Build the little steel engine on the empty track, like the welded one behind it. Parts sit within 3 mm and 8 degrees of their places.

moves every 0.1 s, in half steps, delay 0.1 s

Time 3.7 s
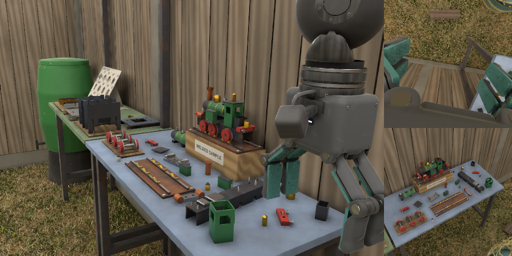C515 R537549336500600500458500591112e482387361

hold
B500500503
B500500509
B500500518
B500500528
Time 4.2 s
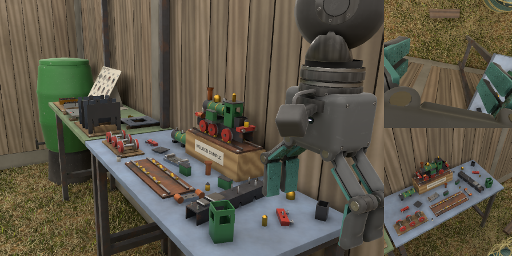C515 R538549341500600500456500590112e483387364

R500500506 B500500537
B500500545
B500500553
R500498503 B500500560
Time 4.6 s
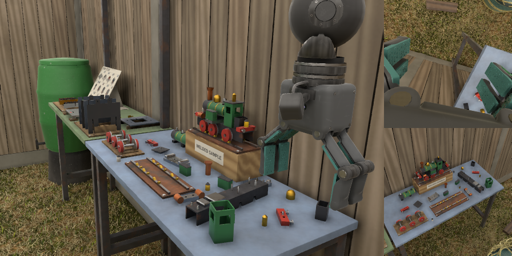C515 R542549365500600500444500583112e484387381

B500500566
B500500571
B500500575
B500500579
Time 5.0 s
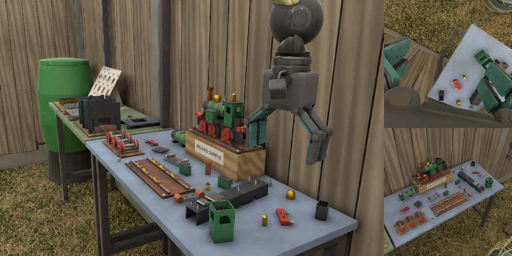C515 R542549404500600500428500569112e482387407

B500500580
B500500582
B500500582
B500500580
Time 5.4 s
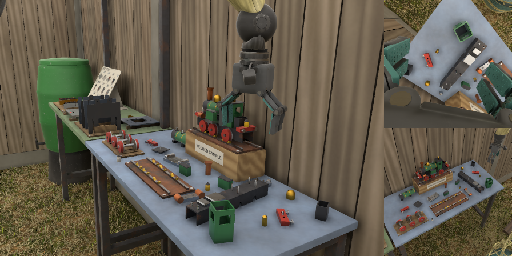C515 R532549448500600500413500550112e472387436

R497498500 B500500578
B500500575
B500500571
B500500565
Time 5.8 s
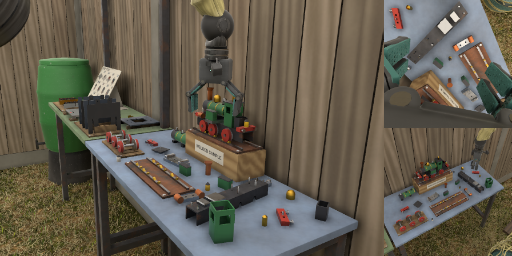C515 R512548485500600500404500529112e457387460

B500500559
R501500499 B500500552
B500500544
R500500497 B500500536
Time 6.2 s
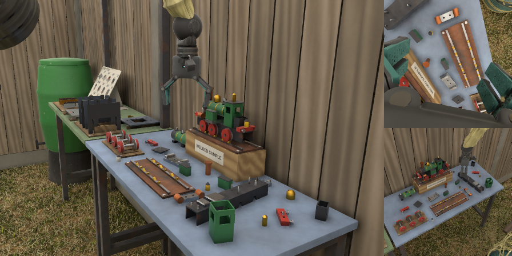C515 R494549508500600500401500513112e444387474

B500500528
R501498499 B500500518
R503498497 B500500509
B505500502
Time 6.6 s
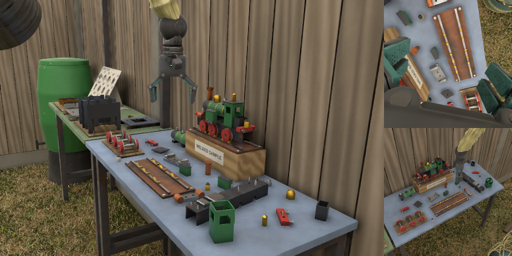C515 R486548515500600500400500507112e438387479

B515500499
B527500499
B538500500
B548500500
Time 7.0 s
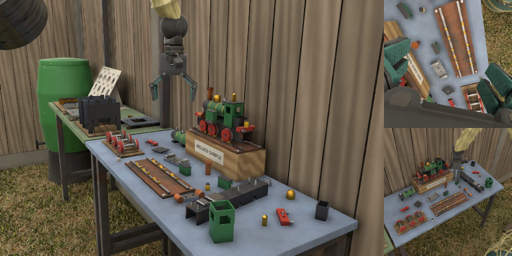C515 R487548525500600500400500507112e439387490

B554500500
R500500500 B557500500
B556500500
B551500500
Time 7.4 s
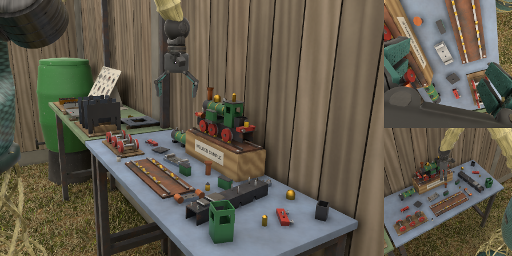C515 R489549550500600500400500507112e441387513

B544500500
B534500500
B522500500
hold
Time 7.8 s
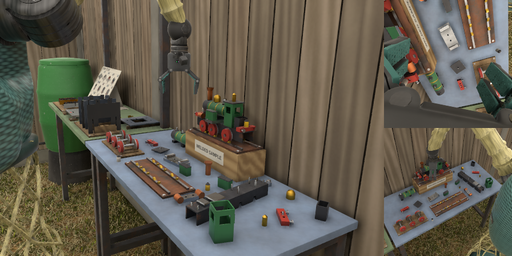C515 R490549564500600499400500507112e441387527

hold
hold
hold
hold
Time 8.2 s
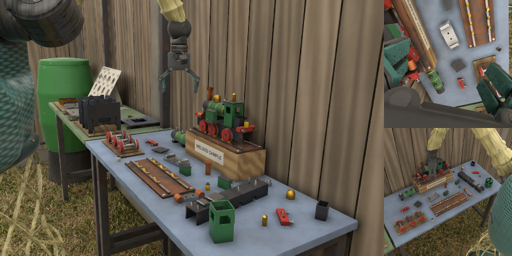C515 R490548565500600500400500507112e442387529

hold
hold
hold
R496500501
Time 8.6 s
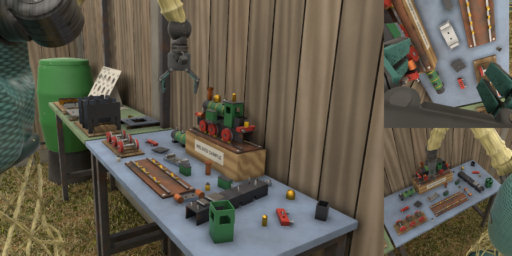C515 R490548565500600500400500507112e442387529

R494500506 B500500498
R494500506500498500500 B500500496
R493498504 B500500493
R492498506500498500500 B500500491
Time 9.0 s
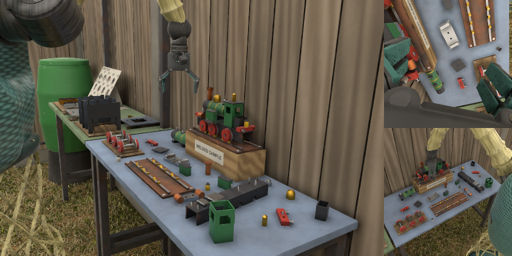C515 R490549565500600500400500507112e442387528

R487500510500498500500 B500500489
R485500516500496500500 B500500487
R480500517500496500500 B500500485
R478500520500496500500 B500500484
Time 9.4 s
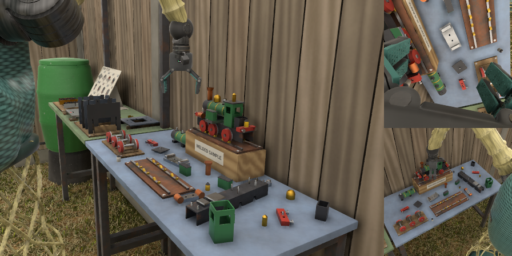C515 R492549563500600500400500509112e443387526

R473500521500494500500 B500500483
R471500527500494500500 B500500481
R469500529500494500500 B500500480
R466500531500492500500 B500500479
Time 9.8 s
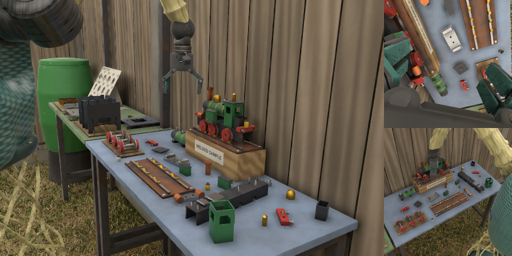C515 R493549561500600499400501510112e443388524

R465498533501492501500 B500500478
R462498536501492501500 B500500477
R461500537500492500500e465506516 B500500476
R458500537500492500500e461508517 B500500476
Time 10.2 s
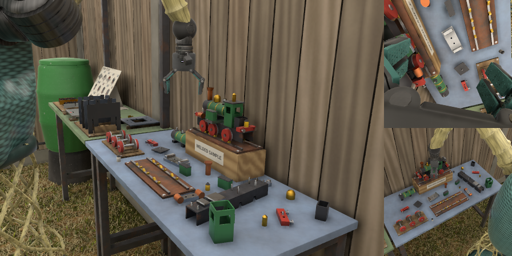C515 R495549560500600500401500511112e443389522

R455498540500490500500 B500500476
R457498541500490500500 B500500476
R457500541500490500500 B500500476
R457500541501492501500 B500500477
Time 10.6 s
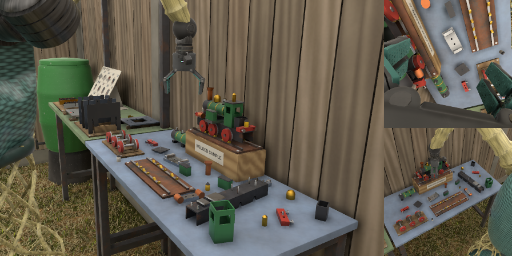C515 R495549560501600499401501511112e442391520

R457500541501492501500 B500500478
R458500540500490500500 B500500478
R459500539500490500500 B500500479
R461500537500492500500e469506514 B500500481
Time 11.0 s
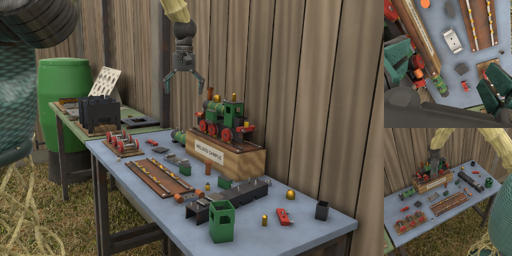C515 R494549560500600499401500510112e441392517

R462500536500492500500e468506513 B500500483
R464500534501492501500e472506512 B500500484
R466498531501494501500e477504509 B500500485
R471498527500494500500 B500500487
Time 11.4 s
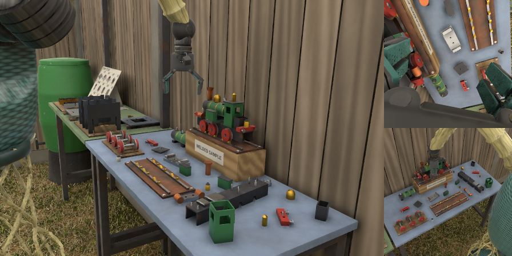C515 R493549561500600500400500510112e439394516

R475500526500494500500 B500500489
R476500524500494500500 B500500491
R478500520 B500500493
R482500516500496500500 B500500495
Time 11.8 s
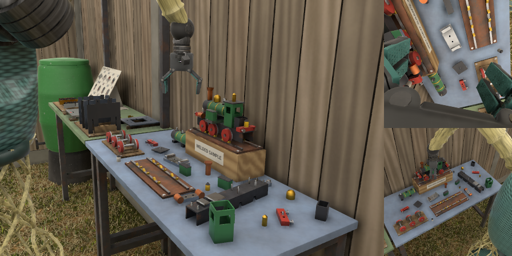C515 R492549563500600499400500509112e437395516

R486498511
R490498510
R492500509500498500500
R494500506
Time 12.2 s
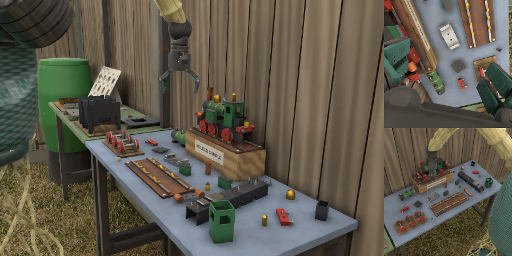C515 R490549565500600499400500507112e436395516

R497500503
hold
hold
B500500499
B500500491
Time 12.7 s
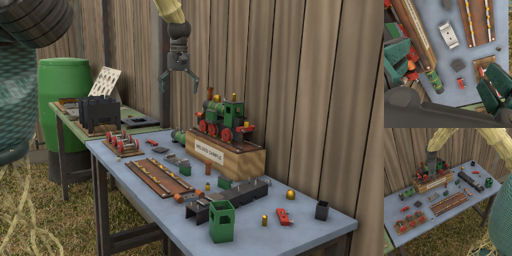C515 R490549565500600499400500507112e436395517

B500500476
R503500497 B500500458
B500500445
R504498496 B500500439
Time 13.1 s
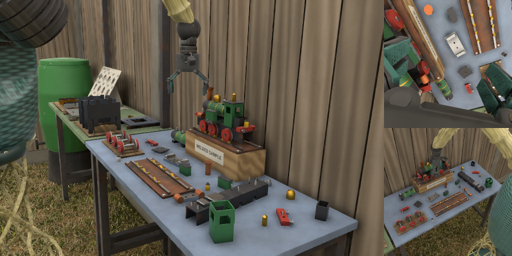C515 R504549550500600499402500518112e445395508

R500498497 B500500439
B500500446
B500500459
B500500476
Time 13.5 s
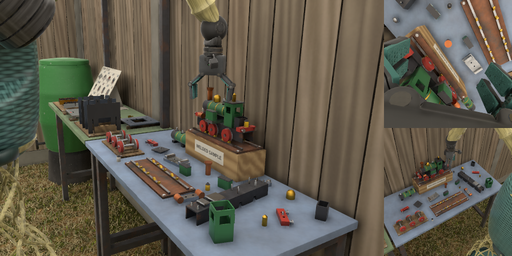C515 R521549525500600500406500534112e456395494

R499500504
R496500507
hold
hold
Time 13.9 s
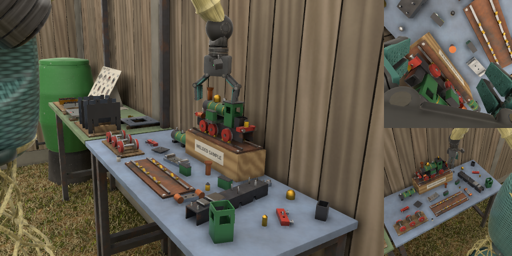C515 R522549524500600499406500535112e457395493

hold
R492496506
R479494516e494492494
R459502530500496500500e494494497
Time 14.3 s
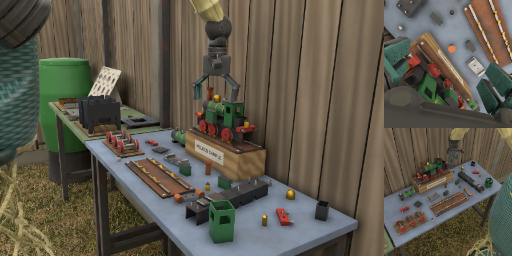C515 R520548526500600499406500535112e456394492

R442516544500492500500e494502503
R428532556500488500500e492510514
R421540563500482500494e492518523
R417544564500476500500e490522527
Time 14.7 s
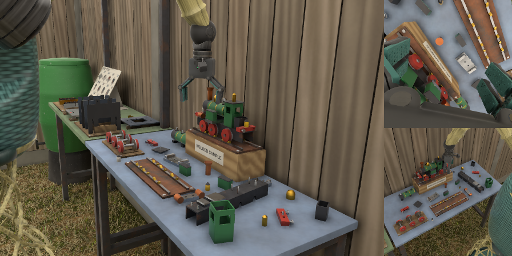C515 R506554537500600499403501526111e454396495

R417546562501472501500e497526525
R419546560501470501500e506528523
R420546562501470501492e504530527
R420546562501472501500e500534531
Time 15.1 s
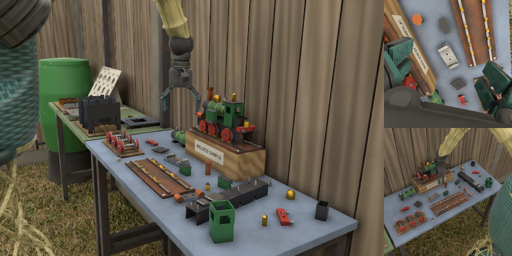C515 R488564551500600499400500504098e453403502

R419546563500472500500e505536530
R417548562500470500500e506542531
R419546560501470501500e506544531
R420546562503472500500e510546530
